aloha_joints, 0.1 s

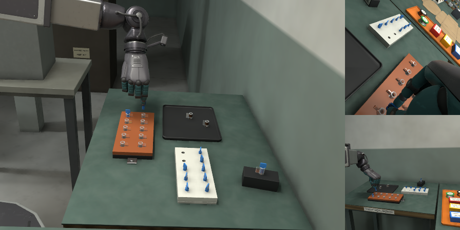R joints 1 81 105 -32 -86 100, 629 -107 76, 1 9 -100, -13 -99 -9, 0, tips 23 38 123, 21 54 120, 6 29 74, -7 27 66, -18 29 66. Torso joints 679. Base. Camera 449 -970 495, 27 84 -46, 96 -28 7
[0.023, 1.410, 0.105, -0.554, -1.493, 1.746, 0.00, 0.023, 0.038, 0.123, 0.021, 0.054, 0.120, 0.006, 0.029, 0.074, -0.007, 0.027, 0.066, -0.018, 0.029, 0.066, 0.679, 0.000, 0.000, 0.000]

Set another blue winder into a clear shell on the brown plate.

[0.032, 1.407, 0.102, -0.532, -1.467, 1.737, 0.00, 0.023, 0.041, 0.122, 0.021, 0.052, 0.120, 0.006, 0.029, 0.074, -0.008, 0.026, 0.067, -0.016, 0.029, 0.065, 0.679, 0.000, 0.000, 0.000]
